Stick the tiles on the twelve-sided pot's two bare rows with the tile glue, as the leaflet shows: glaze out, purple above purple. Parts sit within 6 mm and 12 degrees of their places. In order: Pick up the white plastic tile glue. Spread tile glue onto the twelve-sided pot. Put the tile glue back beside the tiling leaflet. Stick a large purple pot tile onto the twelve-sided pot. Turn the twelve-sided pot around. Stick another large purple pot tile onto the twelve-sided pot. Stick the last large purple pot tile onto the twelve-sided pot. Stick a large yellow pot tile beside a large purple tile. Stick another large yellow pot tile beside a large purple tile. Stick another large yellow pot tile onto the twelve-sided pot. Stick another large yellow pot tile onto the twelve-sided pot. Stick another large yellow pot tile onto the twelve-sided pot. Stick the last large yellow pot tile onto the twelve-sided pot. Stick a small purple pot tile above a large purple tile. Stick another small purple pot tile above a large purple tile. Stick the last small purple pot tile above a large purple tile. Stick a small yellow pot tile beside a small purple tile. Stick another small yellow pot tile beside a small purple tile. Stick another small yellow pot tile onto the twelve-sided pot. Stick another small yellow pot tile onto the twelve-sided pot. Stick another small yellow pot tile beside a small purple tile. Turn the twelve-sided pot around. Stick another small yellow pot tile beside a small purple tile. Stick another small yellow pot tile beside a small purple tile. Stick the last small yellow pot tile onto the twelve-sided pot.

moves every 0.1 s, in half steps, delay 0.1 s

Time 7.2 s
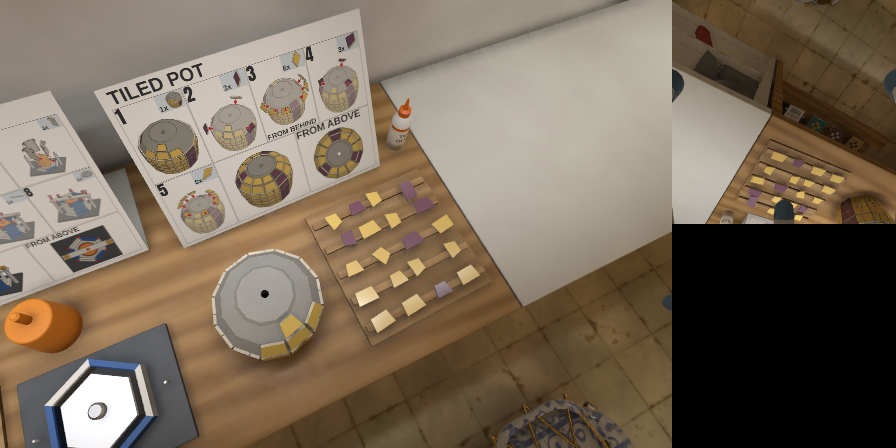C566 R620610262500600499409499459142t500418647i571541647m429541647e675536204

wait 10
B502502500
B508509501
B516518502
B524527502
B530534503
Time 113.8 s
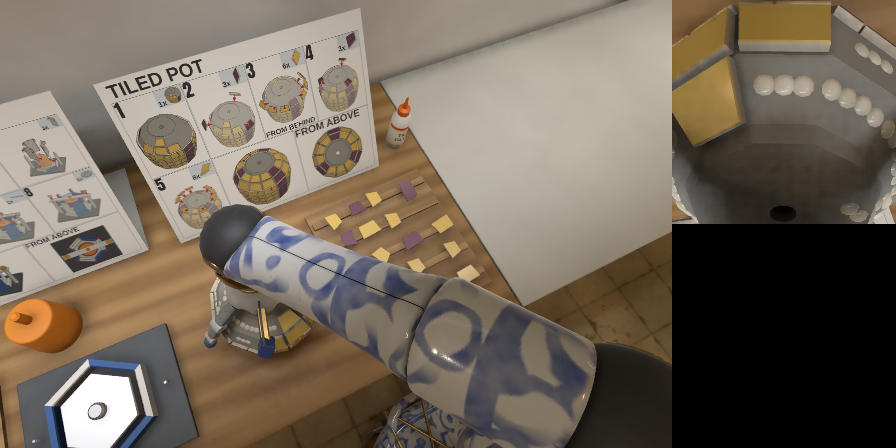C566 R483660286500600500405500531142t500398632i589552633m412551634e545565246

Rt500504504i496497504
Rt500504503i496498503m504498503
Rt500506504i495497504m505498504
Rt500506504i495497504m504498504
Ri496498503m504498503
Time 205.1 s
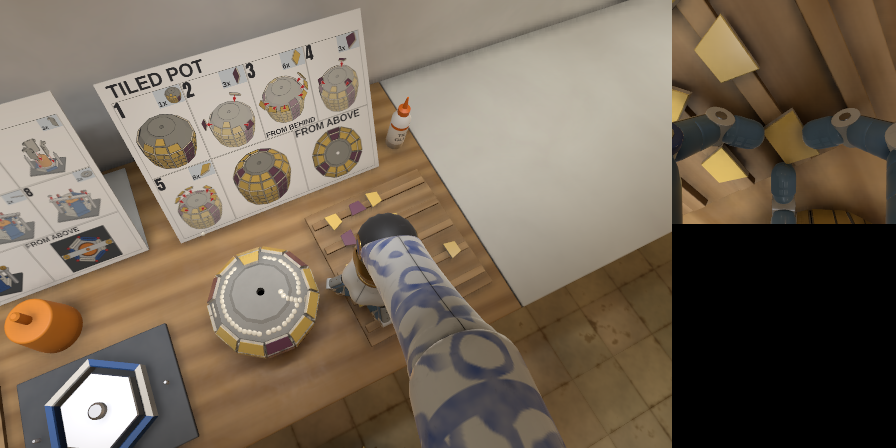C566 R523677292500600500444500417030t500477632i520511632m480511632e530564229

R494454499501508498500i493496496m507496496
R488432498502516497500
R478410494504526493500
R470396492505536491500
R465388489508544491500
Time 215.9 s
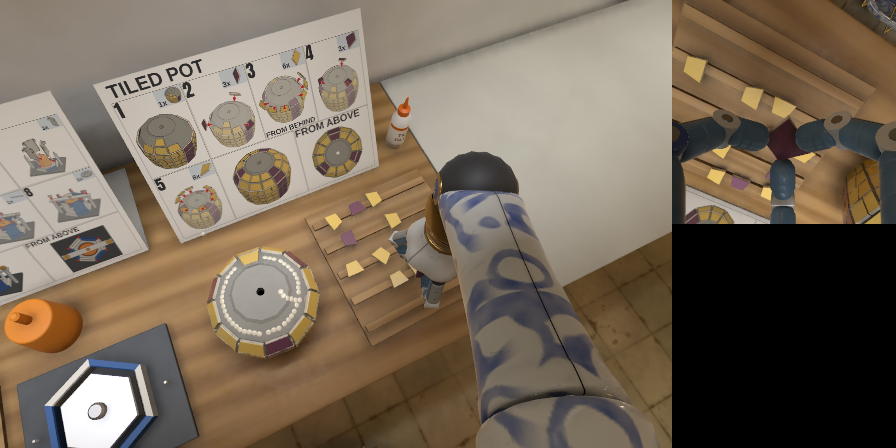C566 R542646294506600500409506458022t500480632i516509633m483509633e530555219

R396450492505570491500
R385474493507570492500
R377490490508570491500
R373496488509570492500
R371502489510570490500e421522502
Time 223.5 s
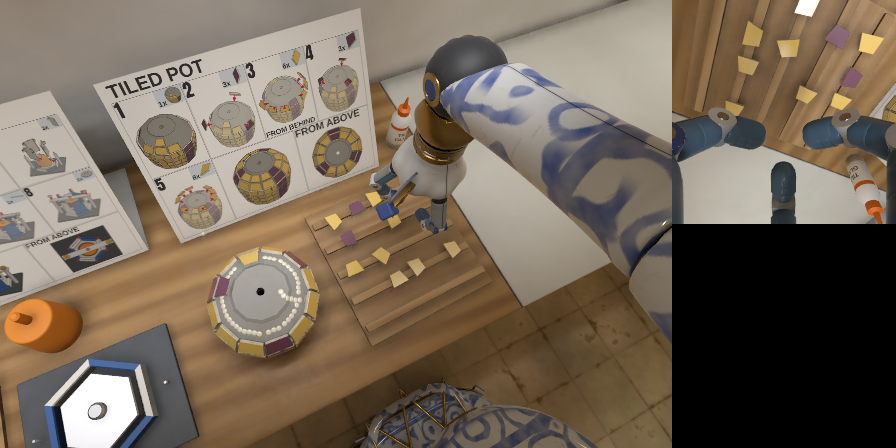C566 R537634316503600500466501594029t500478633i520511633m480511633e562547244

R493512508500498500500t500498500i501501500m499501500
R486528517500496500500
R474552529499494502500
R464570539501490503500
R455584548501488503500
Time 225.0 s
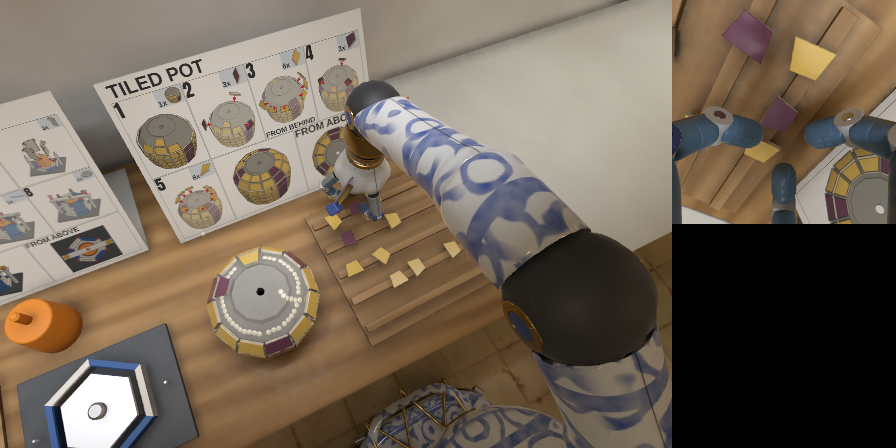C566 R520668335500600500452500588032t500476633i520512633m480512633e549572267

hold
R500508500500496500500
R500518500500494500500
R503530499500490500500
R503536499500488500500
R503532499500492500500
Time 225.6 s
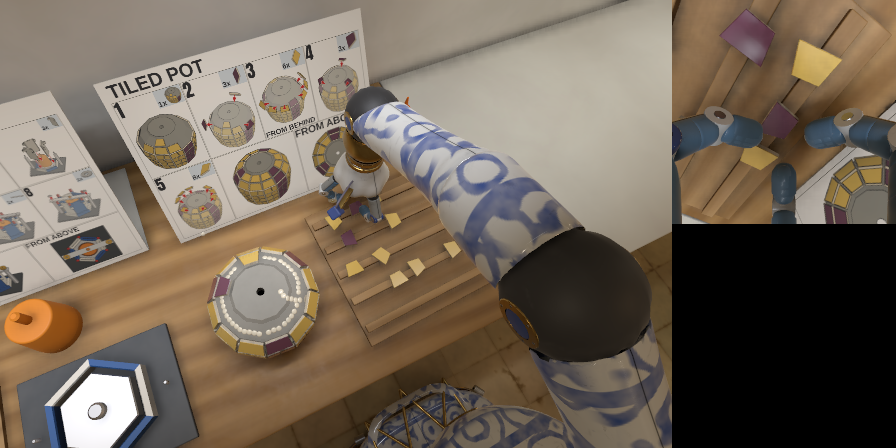C566 R520672335500600500448500585032t500476633i520512633m480512633e549573268

R500524500
R500512500
hold
hold
hold
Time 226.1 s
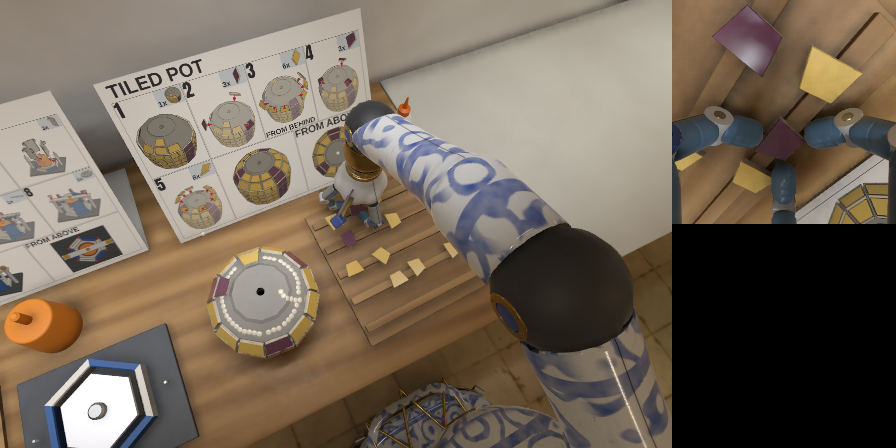C566 R520677335500600500445500583032t500476633i520512633m480512633e548575270

hold
hold
R502500501
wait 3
Rt500506500i496497500m504498500
R500500500500498500500
Ri496497500m504498500
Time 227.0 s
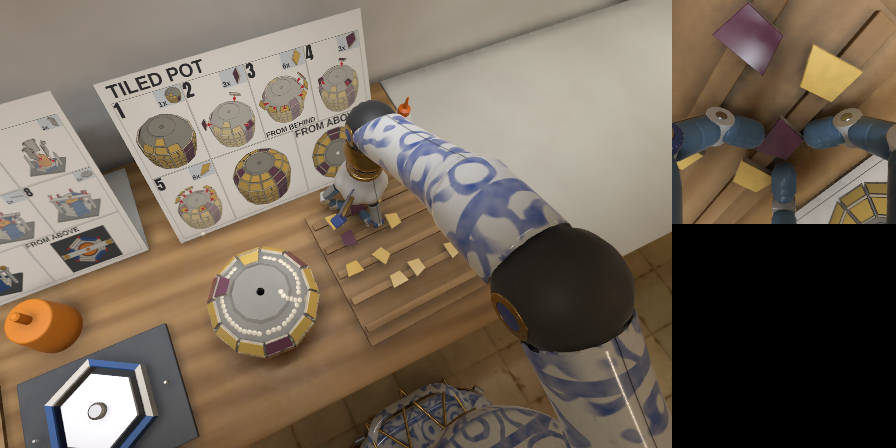C566 R520677335500600500445500583028t500478633i519511633m481511633e548575270

Rt500504500i496497500m504497500
Rt500503500i495498500m504497500
Rt500500499i498499498m502499498
Rt500502497i495497496m505497496
Rt500504496i492496494m508496494
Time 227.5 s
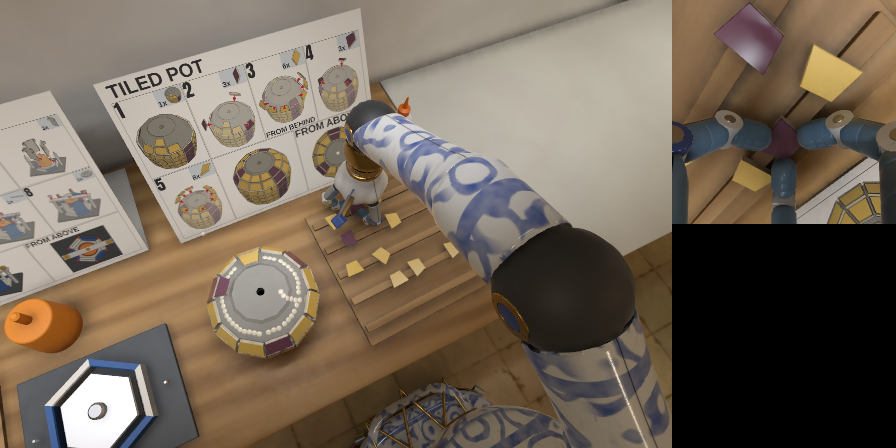C566 R520677335500600500444500583022t500481633i517509633m483510633e548575270

hold
R500492500
R500478500
R497456494502502501500
R493436484505502503500
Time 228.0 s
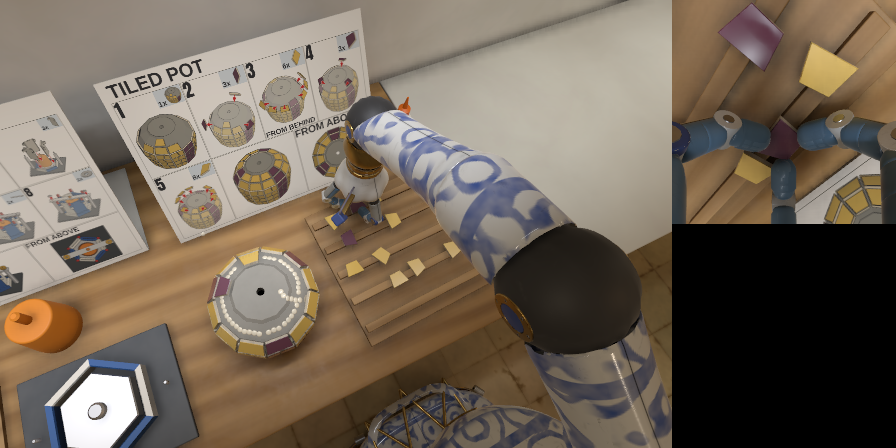C566 R520674335500600500444500583022t500481632i517509633m483509633e549575269

R489414471511504504500
R484400459515504506500
R479392452517504507500
R477394448517506507500
R472404440517506507500
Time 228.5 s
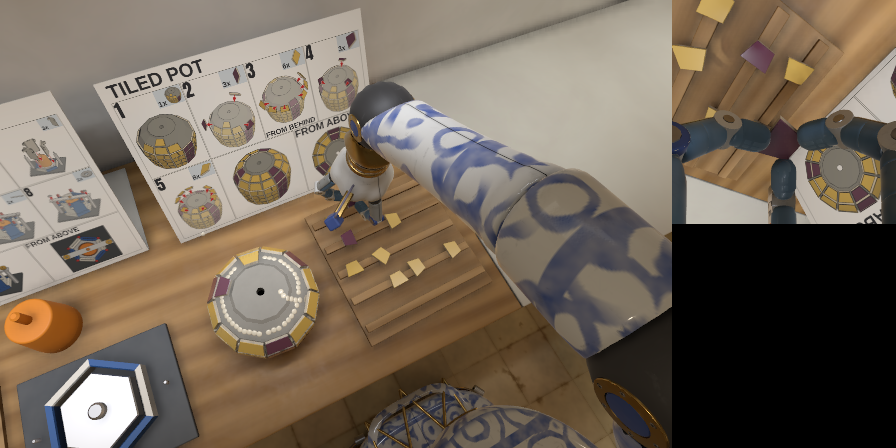C566 R516649326495599513448486584022t500481632i517509633m483509633e553557254

R469420430516506509500
R460448416517504510500
R454472403518504508500
R450490394517506507500
R447500390516506509500
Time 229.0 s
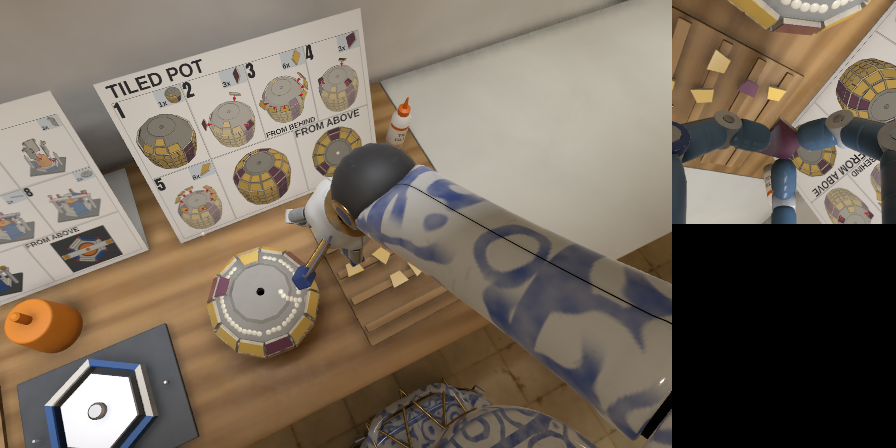C566 R507635307489595529453469583022t500481632i517509633m483510633e560543231

R449512391517504510500
R450524394517504510500
R452538402516504509500
R457544414513504510500
R469538437511504509500
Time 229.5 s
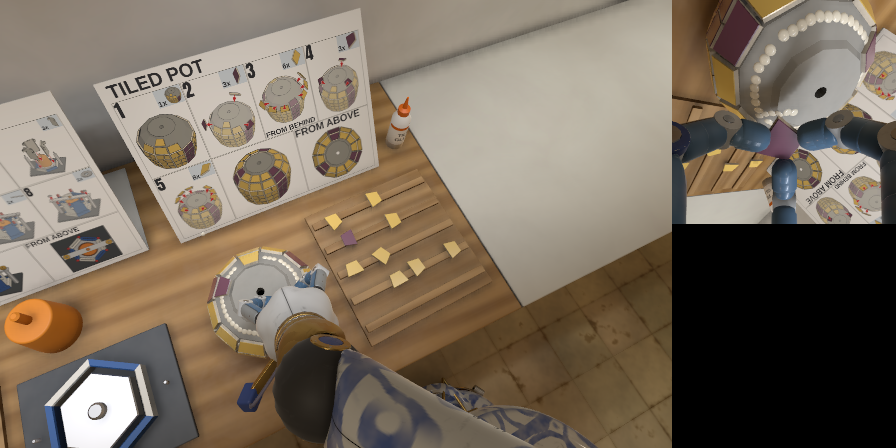C566 R493639279483588544459453578022t500481632i517509633m483510633e562540217

R482526458508502507500
R491512479
hold
hold
hold
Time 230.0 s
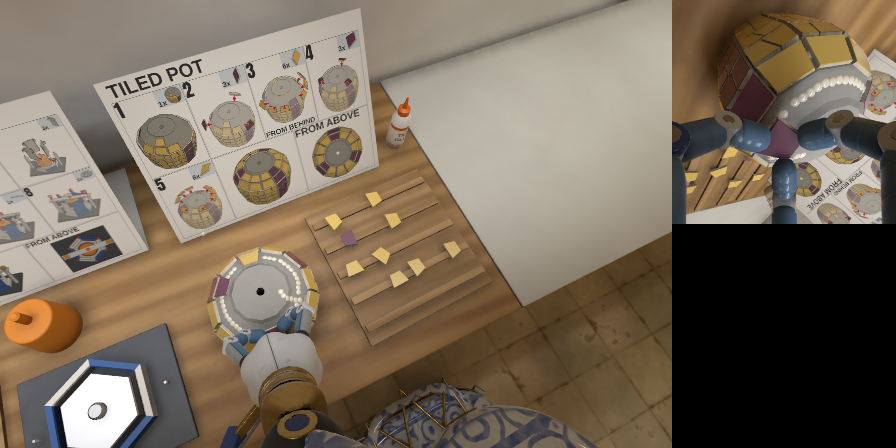C566 R488645269480584550463446576022t500481632i517509633m483510633e558541211

R500506504e491504492
R498514508502502501500e483506490
R495518509
R497518510501502503500
R497514510
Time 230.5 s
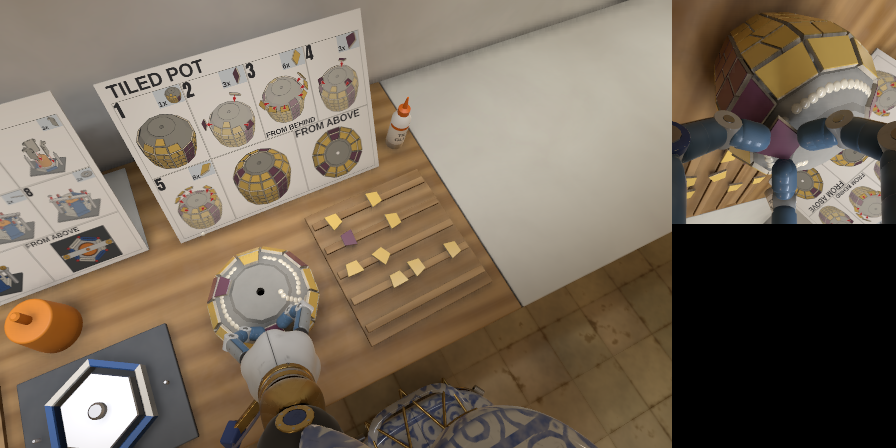C566 R488648271480584550464446576022t500481632i517509633m483510633e555542210

R499510506t500503499m507495495
hold
hold
hold
hold
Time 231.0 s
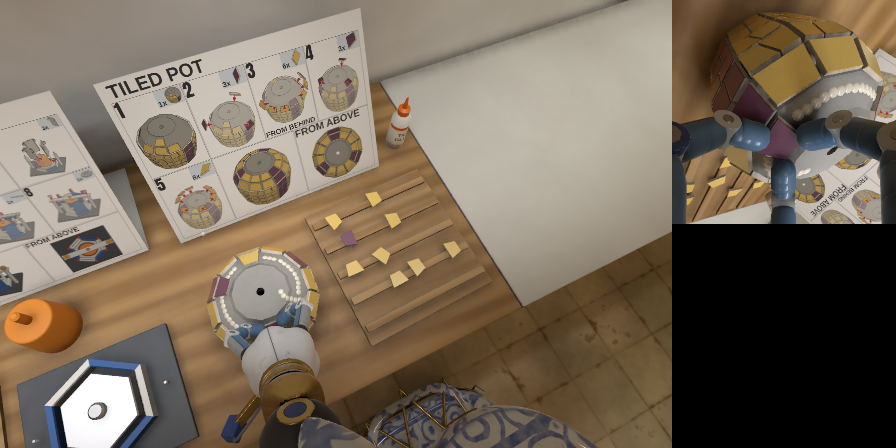C566 R487650272479584550465446576022t500481633i516509633m483509633e553543210

Rt500502499i496498498m504498498
Rt500500499i499500500m501500500
Rt500499500i501501500m499501500
Rt500498500i502501500m498501500
Rt500497501i503501500m497501500
Rt500497500i502501500m498501500
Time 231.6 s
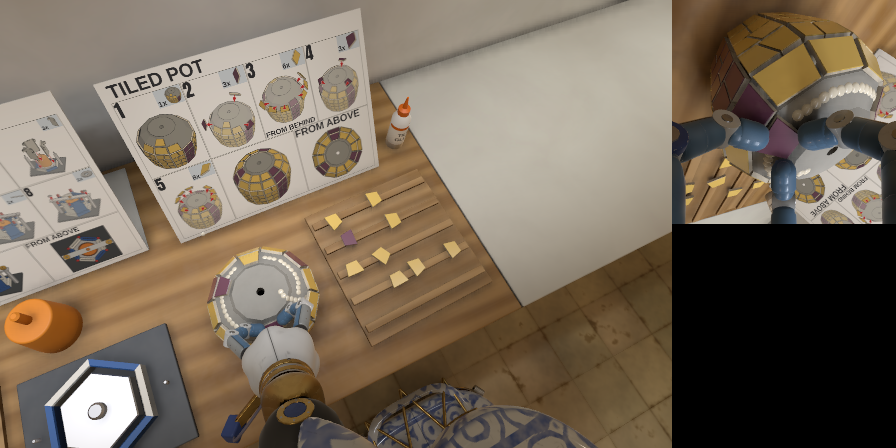C566 R487650272479584550465446576024t500480632i518509633m482510633e553543210

Rt500498500
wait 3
R502494497t500495500i505503500m495503500
R503486495
R512472500499498497500i504503500
R519458511496496495500
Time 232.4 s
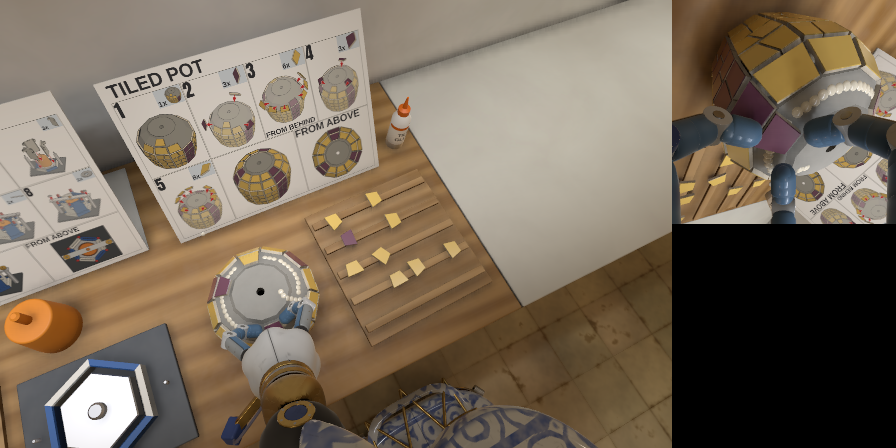C566 R488649272479584550465445576032t500475632i521511633m479512633e554543210

R532448536490492490500
R543446563486488485500
R549454585482484483500
R554468595480482482500
R558488601480480482500
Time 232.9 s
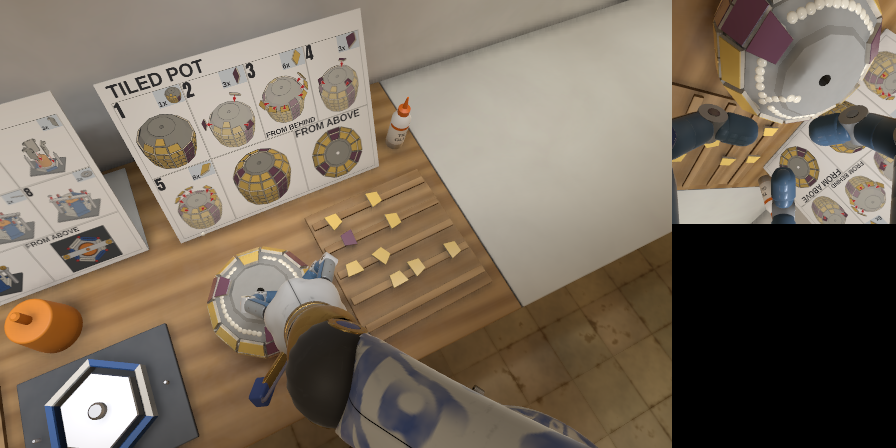C566 R497636283483590540453457577039t500472632i524513633m476513633e565539218

R559504602480480482500
R551528593479480484500
R543554579481480485500
R534582563480480486500
R529600551479480488500
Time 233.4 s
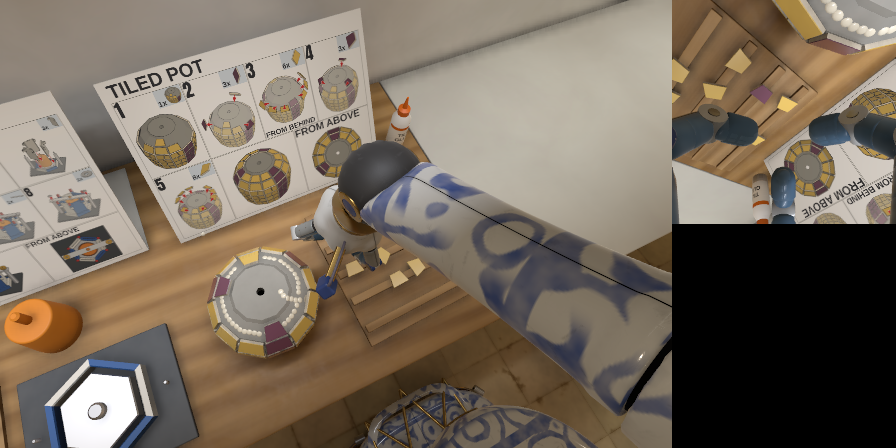C566 R511640307492598520434480573039t500472632i524513633m476514633e559545235

R524604543481480489500
R521596537483482490500
R517572528488486493500
R511548518491492495500
R505522507497496498500
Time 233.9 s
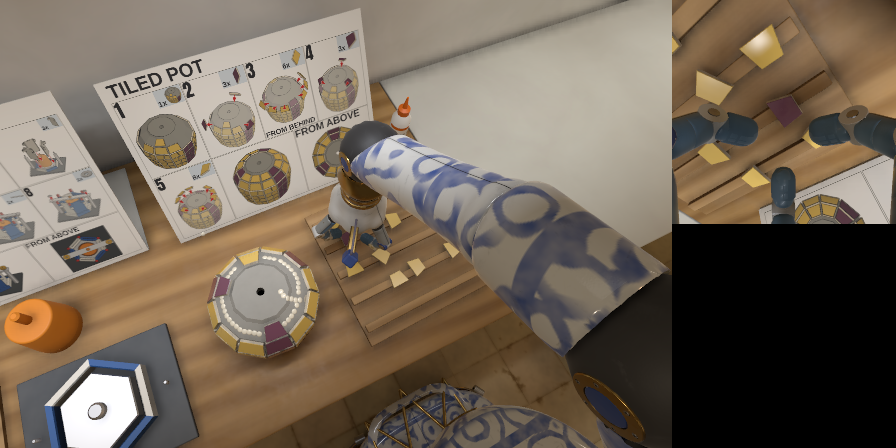C566 R517664317499600502423498563039t500472632i524513633m476514633e551560256

hold
hold
hold
R500508500
R500518500
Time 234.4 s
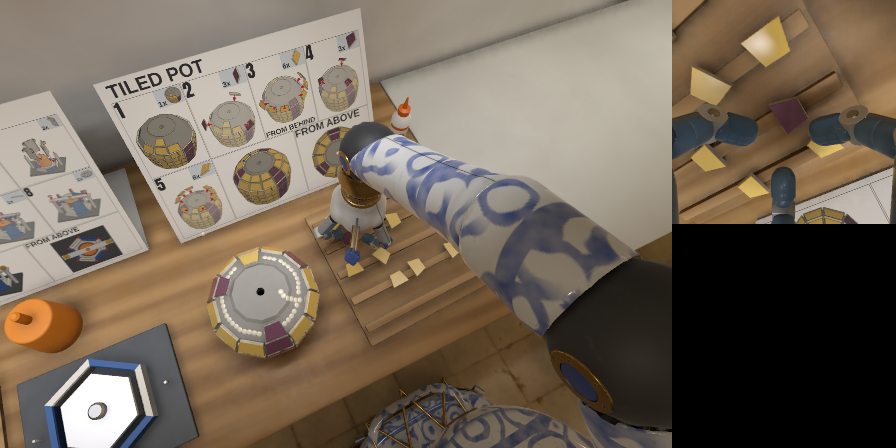C566 R518668319500600500421500561039t500472632i524513633m476514633e550562258

R500530500
R500536500
R501532498
R500524500
hold
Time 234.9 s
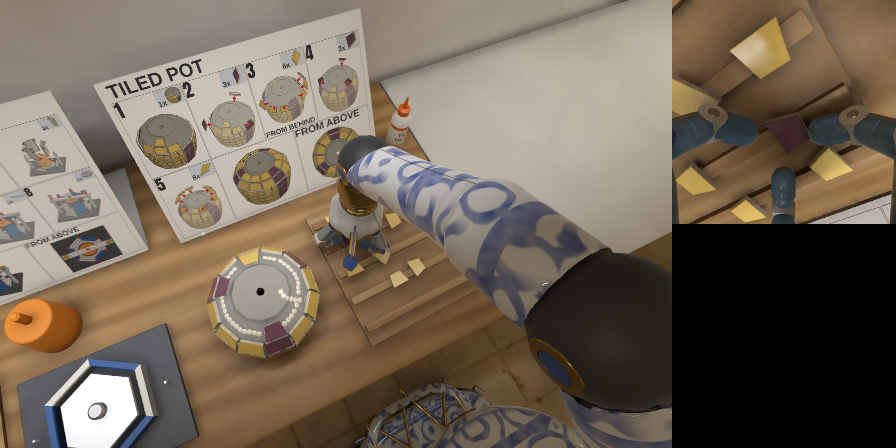C566 R518675319500600500421500561039t500472632i524513633m476514633e548565261

hold
hold
R502500501t500504500i497499500m503499500
R502502501t500506500i495497500m505498500
hold
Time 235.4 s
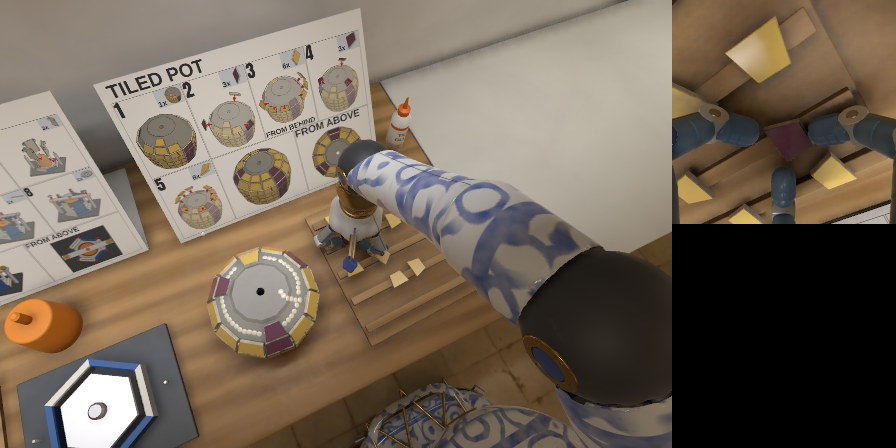C566 R518677319500600500421500561038t500473632i523513633m476513633e548566261

Rt500504500i495497500m505497500
Rt500498500i499500499m505497499
Rt500498500i498499499m501499499
Rt500501498i496497497m503498497
Rt500503498i494497497m504498497
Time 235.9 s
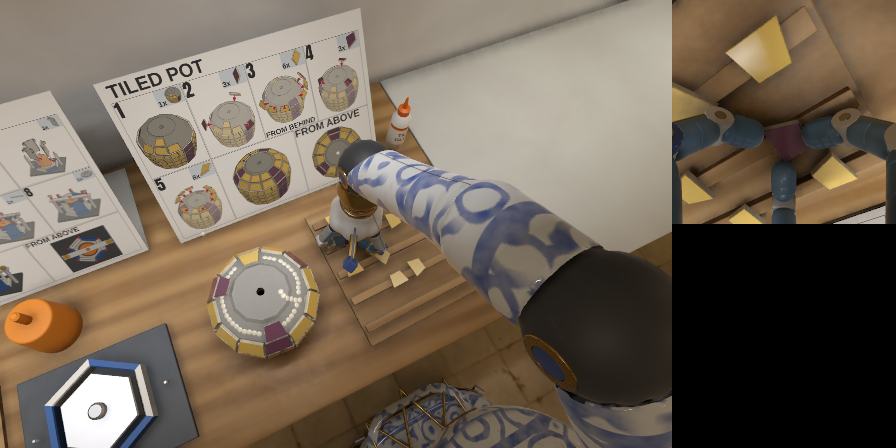C566 R518677319500600500421500561029t500476633i519511633m481510633e548566261

R500498500i494497497
R500490500t500504498m505497497e497496494
R500478500499498502500i494496497m506497497e500492491
R496456495495494504500
R491432492488488509500
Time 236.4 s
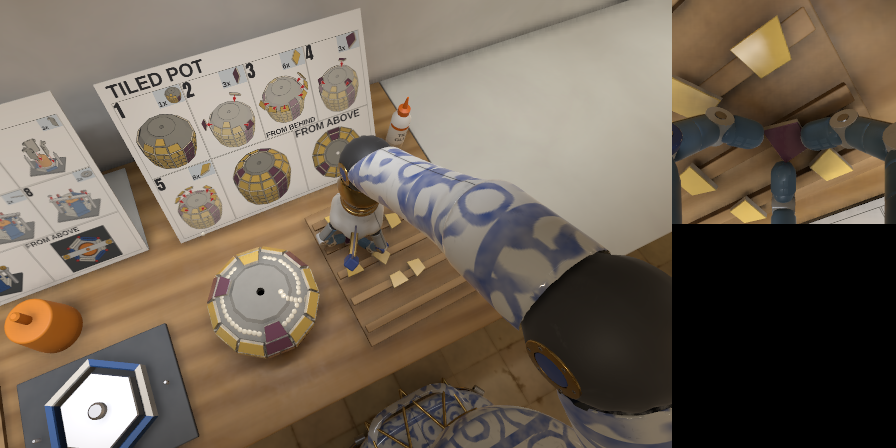C566 R518674319499600499420500560028t500476632i518511632m481510632e548565260

R481412485481478517500t500505498i493496496
R472406477475468525500i492496496m507496497
R456418464472462530500m507496496
R441438453471462534500
R430462445472464537500
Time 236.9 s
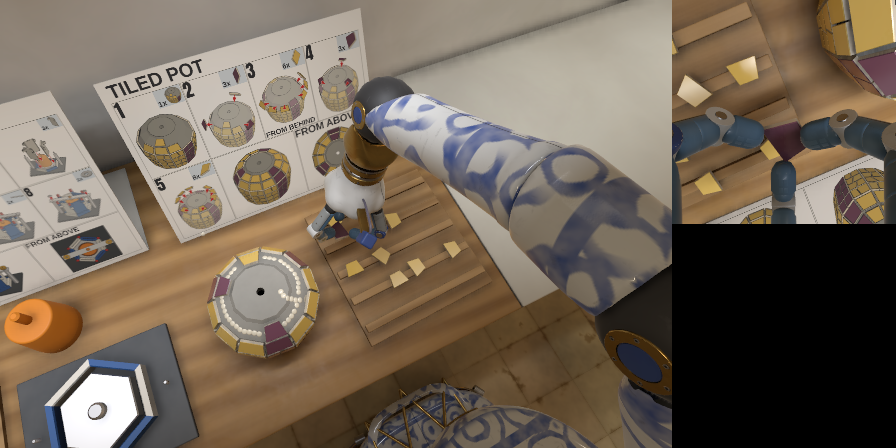C566 R509652312482596479408492539028t500476633i518511633m481510633e557560261

R427478443475466536500
R440486452482474529500
R459488468488484521500
R479492484
hold
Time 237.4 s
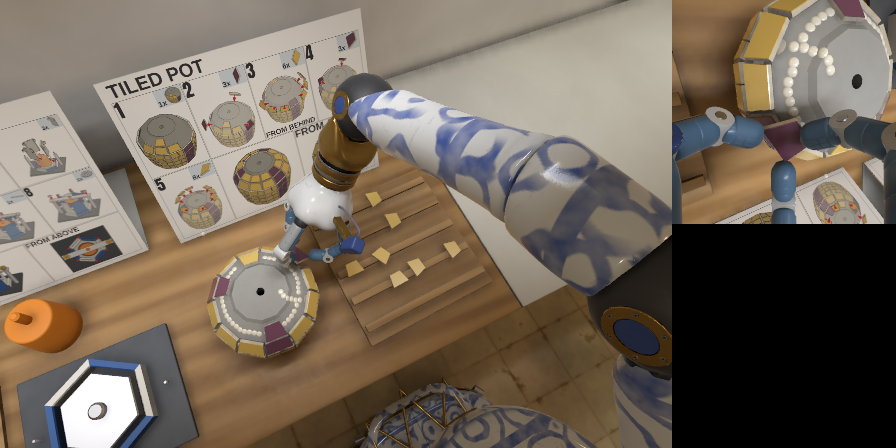C566 R494646300467585459406473520028t500476633i518510633m481510633e559563265

R500500500499498502500
hold
R500500500
hold
R495504497499502502500
R491508492
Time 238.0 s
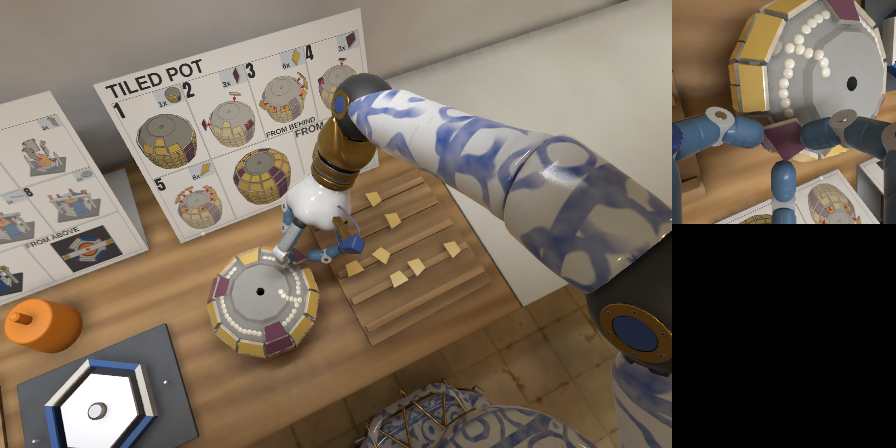C566 R493646300467584458406472519028t500476633i518510633m481510633e559563265

R487514490499502502500
R487516490501502503500
R492514493
R496508495
hold
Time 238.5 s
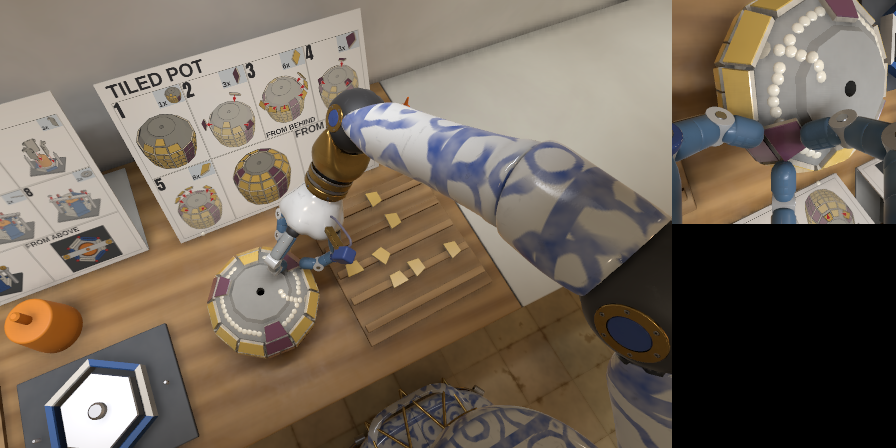C566 R490649298464584458407470520028t500476633i518510633m481510633e558564265

hold
Rt500504498i494497497m505496497
Rt500501499i498499499m502499499
Rt500499500i501500500m499500500
Rt500498500i501501500m499501500
Rt500497500i502501500m498501500
Ri502501500
Ri502501500m498501500
hold
Rt500499501
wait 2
R503494502t500499500
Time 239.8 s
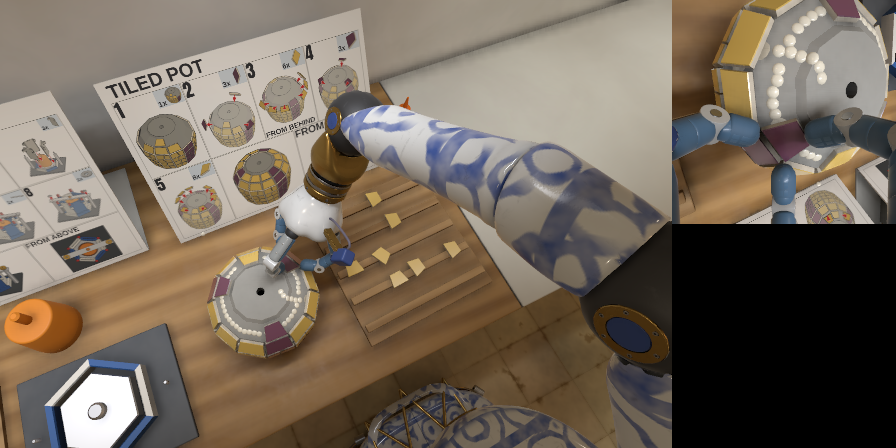C566 R490650297464584459407470520034t500473633i521512633m479512633e558564265

R508488509500498500500
R518484521507490504500t500501500i501501500
R530488533516478504500
R542504544527460506500t500502500m500501500
R551520556535444508500
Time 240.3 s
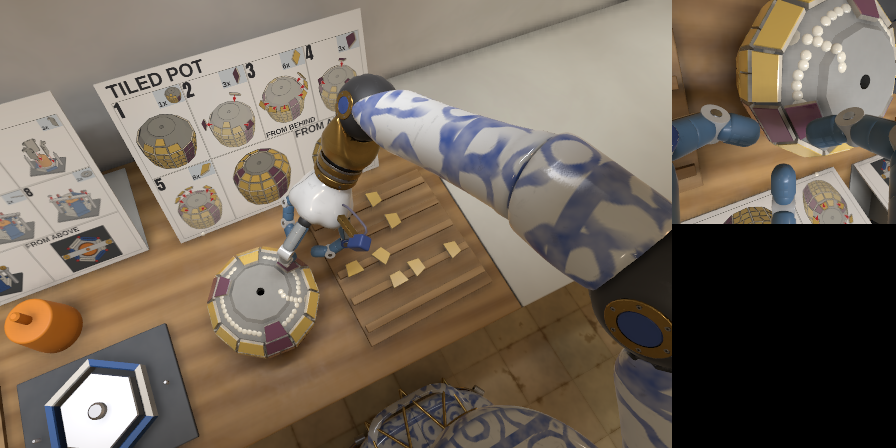C566 R494647302466585461406468511034t500474633i521513633m479512633e560563266

R558532565539434508500
R560536564541428505500
R560536564540424502500
R562538565538422498500
R561538567536422497500
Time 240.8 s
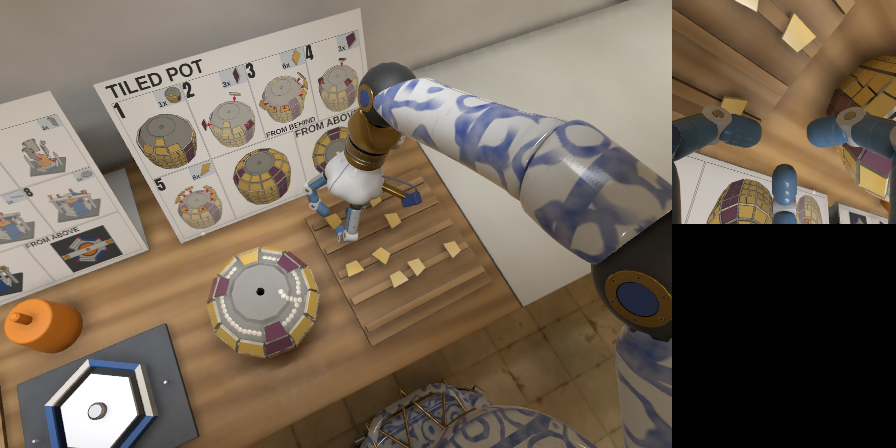C566 R511657320481596477427471438034t500475633i522513633m479513633e564566271

R559538566533422494500e505512512
R557536562529424489500
R553534557525430489500
R542526544519446490500
R527516529514464492500
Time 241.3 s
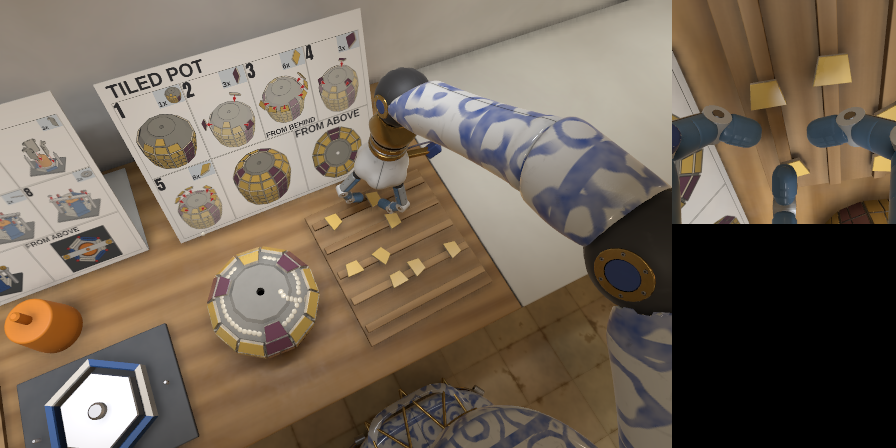C566 R526666336496600494478493403034t500475633i522513633m479513633e566571275

R513508514507482495500
hold
hold
hold
R500506500
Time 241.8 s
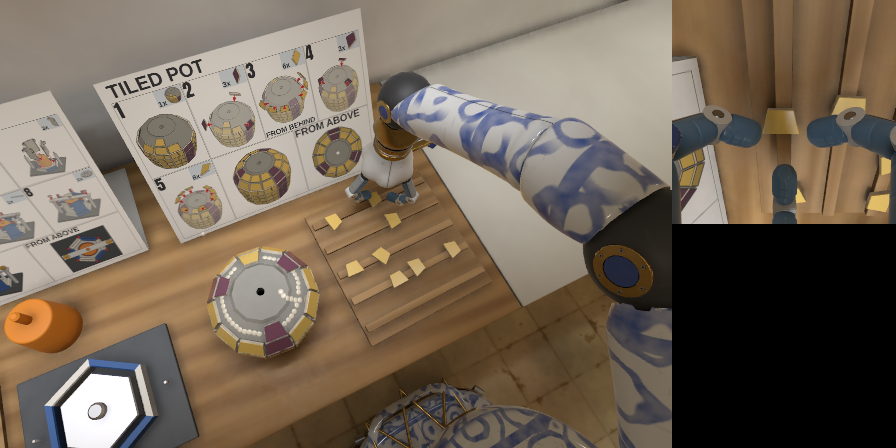C566 R530668340500600500494500400034t500475633i522513633m479513633e567572276

R499516502
R496528503
R496536503
R499532502
R500522500
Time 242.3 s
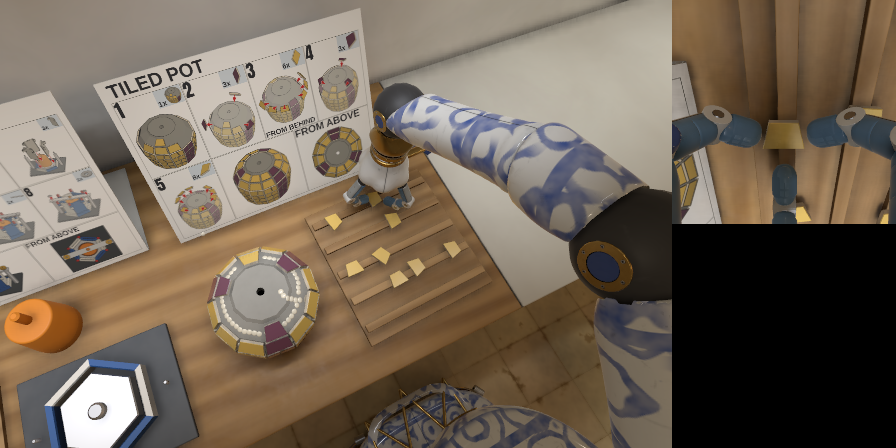C566 R529675340500600500494500400034t500475633i522513633m479513633e566574278

R500510500
hold
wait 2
Rt500505500i495497500m504497500
R502498501
Rm504497500
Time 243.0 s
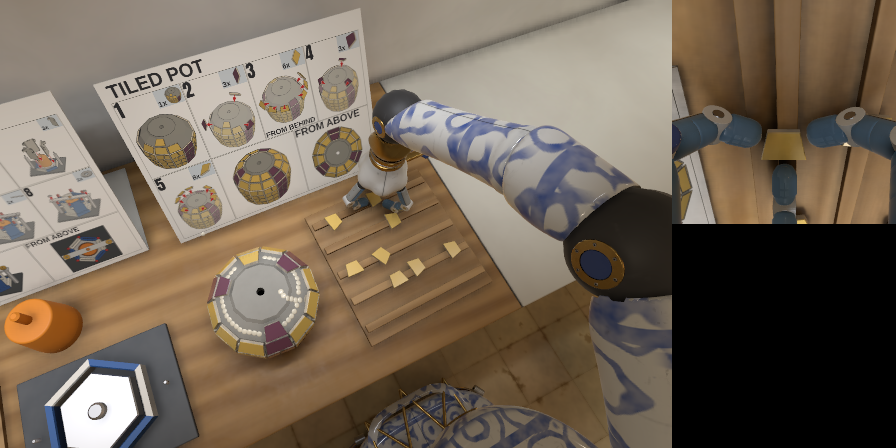C566 R529677340500600500494500400033t500476633i521513633m479512633e566576279

Rt500503500i495497500m505497500
Rt500503500i495497500m505497500
Rt500503500
Rt500500499i498498498m502499498
Rt500502497i495497495m505497496
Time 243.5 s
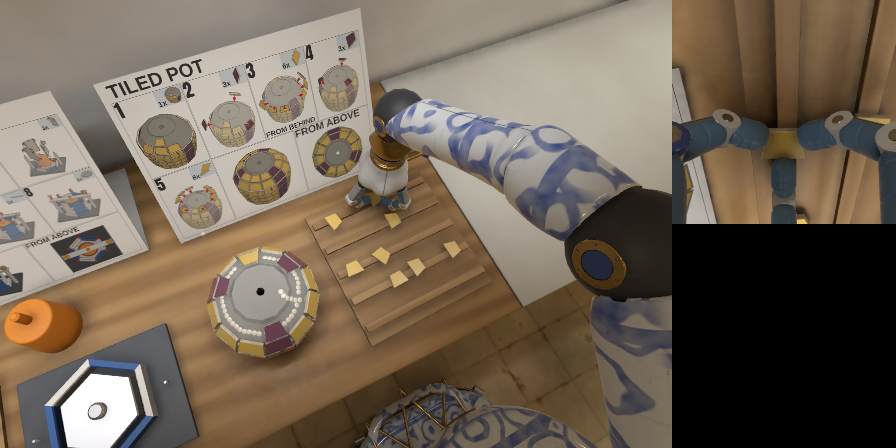C566 R529676340500600500494500400022t500480633i516509634m484509634e566576278

Ri495497496
Rt500501500i498499500m502499500
Rt500500501i500501501m500501501
Rt500499501i501501501m499501501
Rt500498501i502502501m498502501
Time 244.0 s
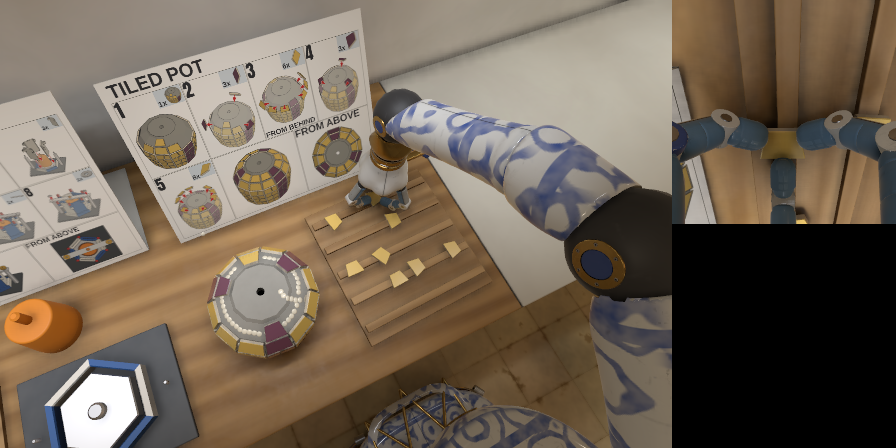C566 R529677340500600500494500400022t500479633i516509634m484509633e566576279

Rt500497500i503502500m497502500
Rt500496500i505503500m495503500
Rt500498499i504502499m497502499
Rt500500499i502501498
hold
hold
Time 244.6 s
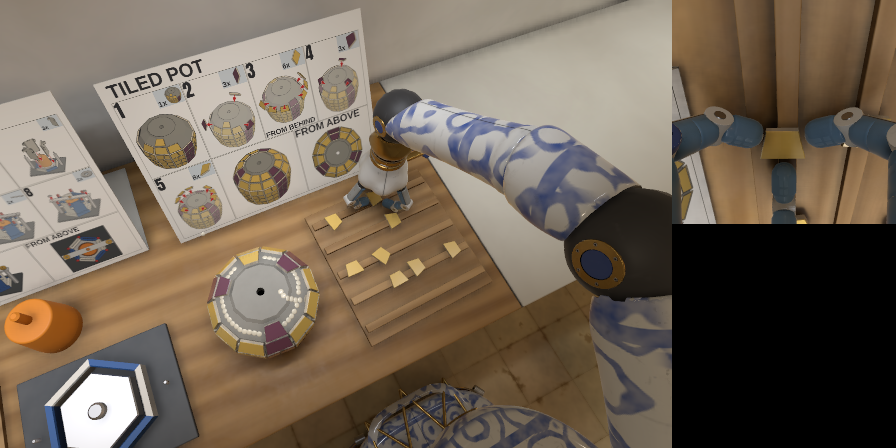C566 R529677340500600500494500400031t500476632i521512632m480512633e566576279

hold
R501492498t500499500i501500500m499501499
R501482498
R502470501500498500500m499501500
R501464503t500499500
R500466500
R500472500500498500500
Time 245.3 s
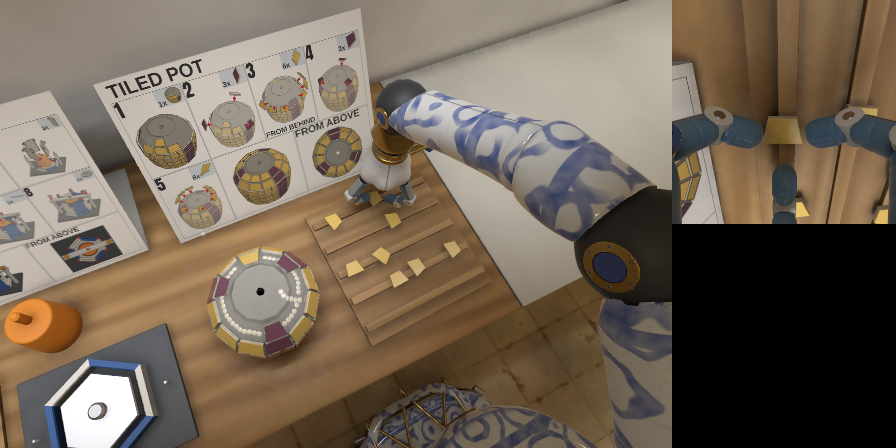C566 R530671340500600500495500400033t500476632i521512632m479513633e567573277

hold
R502496501
hold
hold
R500510500
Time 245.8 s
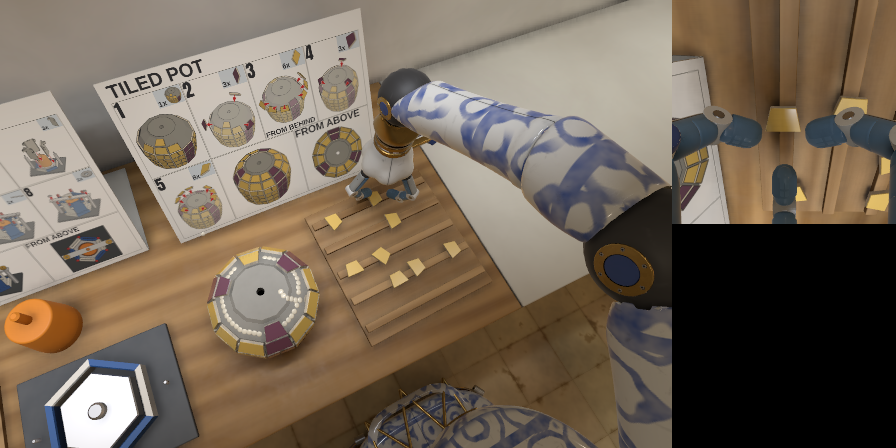C566 R530667340500600500496500400034t500475632i521512632m479513633e567572276

R500520500
R498530499
R498536499
R499534502
R502524501
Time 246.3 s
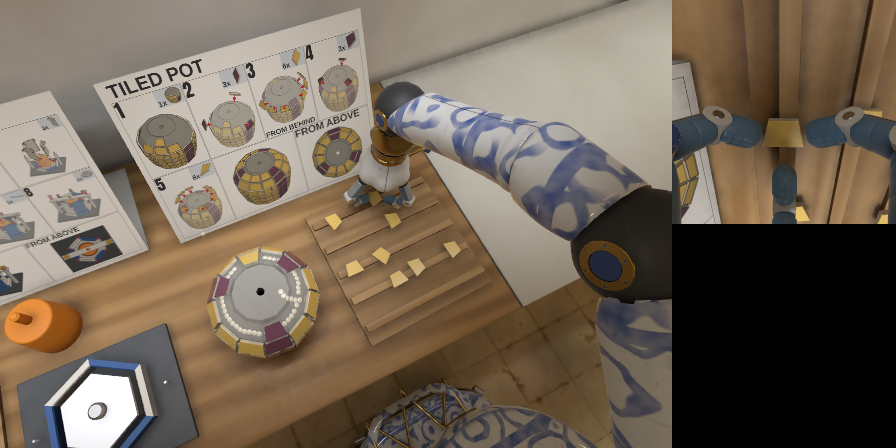C566 R529674340500600500496500400034t500475632i521512632m479513633e567574278

R500512500
hold
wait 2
R502498501t500505500i496498500m504497500
R503498502
Rt500505500i496498500m504497500
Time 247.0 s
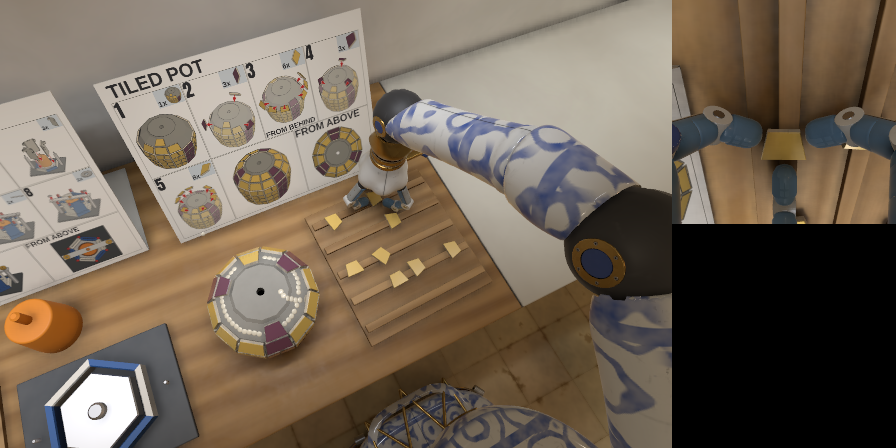C566 R530677341500600500496500400032t500476632i521512632m479513633e566576279

Rt500503500i496498500m505497500
Rt500503500i496498500m505497500
Rt500503500i496498500
Rt500500499i498499498m502499498
Rt500502498i495497496m505497496
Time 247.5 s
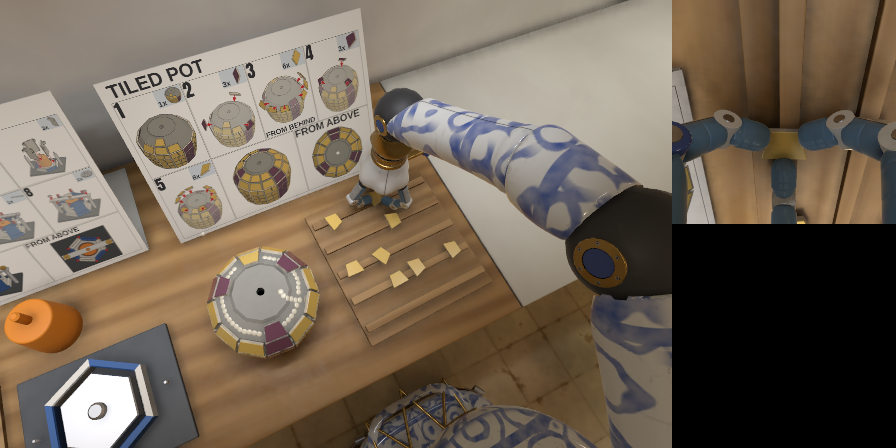C566 R530676341500600500496500400022t500481633i517510634m484509634e567576279

R500500500t500504496i493496494m508496494
R501490498i492496495
R499480497498502499500
R491466492497512498500
R480458486494524499500
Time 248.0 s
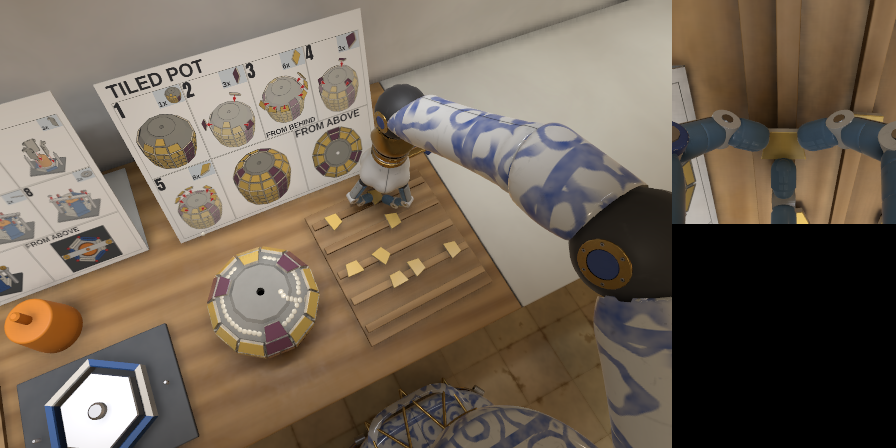C566 R530674340500600499494499400022t500480632i517509633m484509633e567575278

R467458472488544500500
R454464463484562500500
R448468457481572496500
R445470455481576494500
R443470454480578491500
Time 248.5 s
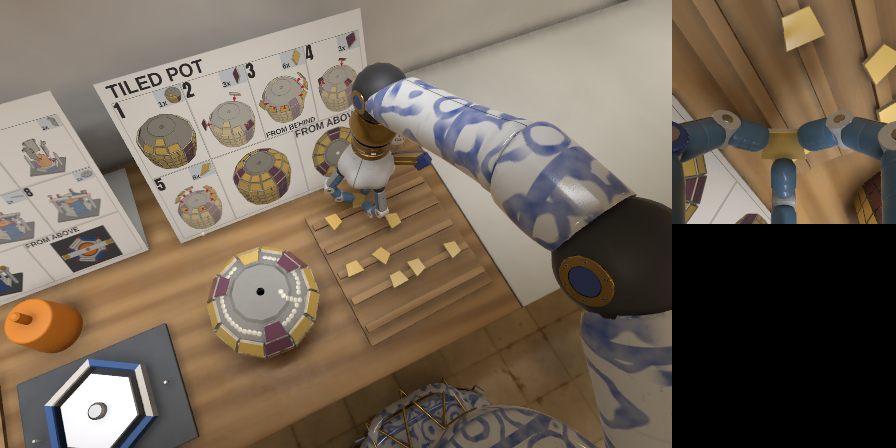C566 R520665333499599489452489413022t500480632i517509633m484509633e561573275

R443470454477578487500
R441470453477576485500
R442472452478576483500
R444472453477576480500
R446472453476574477500
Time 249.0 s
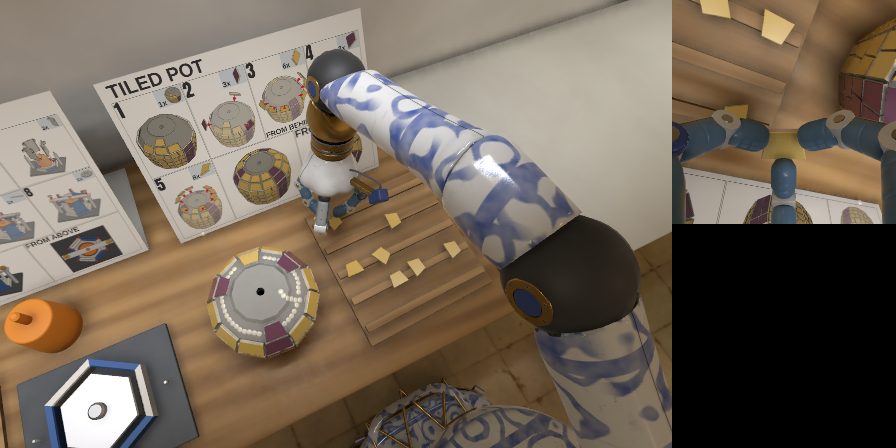C566 R503655318496595469404488476022t500480632i517509633m484509633e552577273

R445472455477572476500
R443472454476572473500
R446472453477568471500
R452476459479562472500
R465482469482546479500
